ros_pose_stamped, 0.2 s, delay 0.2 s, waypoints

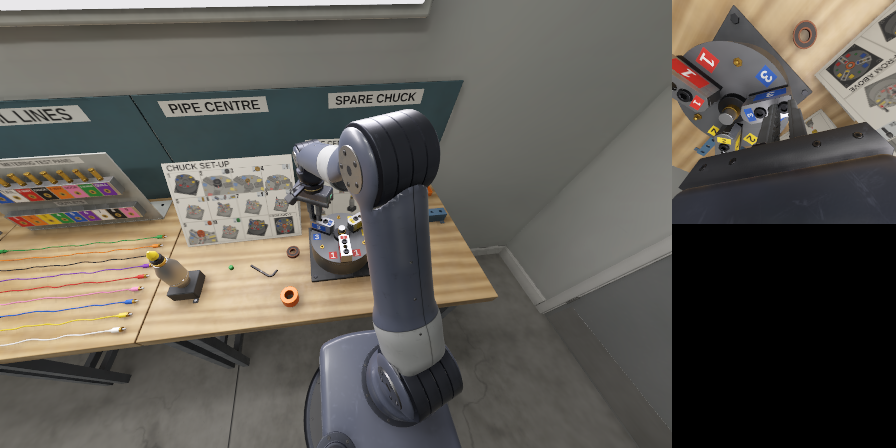R 515 170 152, -1 0 -100, 44 90 0, 14. Base. Head -5 50. Camera 18 147 699, 64 -6 -77, -9 -100 0
pose: {position: {x: 0.5148, y: 0.1702, z: 0.1524}, orientation: {x: -0.225, y: -0.974, z: 0.001, w: 0.003}}
gripper: {position: 0.0140}
base: {forward: 0.0000, left: 0.0000, turn_left: 0.000}
head: {pan: -0.088, tilt: 0.874}

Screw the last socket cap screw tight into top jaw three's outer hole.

pose: {position: {x: 0.5151, y: 0.1710, z: 0.1529}, orientation: {x: -0.331, y: -0.944, z: 0.001, w: 0.003}}
gripper: {position: 0.0000}
head: {pan: -0.097, tilt: 0.868}
